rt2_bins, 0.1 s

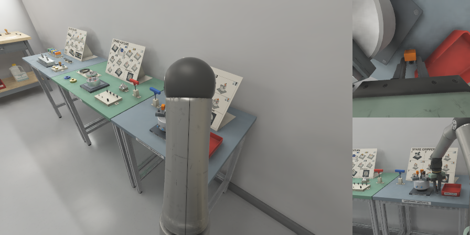R 339 -388 30, 0 0 -100, -74 -68 0, 24. Camera -11 84 607, 51 -60 -61, -76 -65 0

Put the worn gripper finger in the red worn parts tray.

0 128 128 137 128 128 128 200
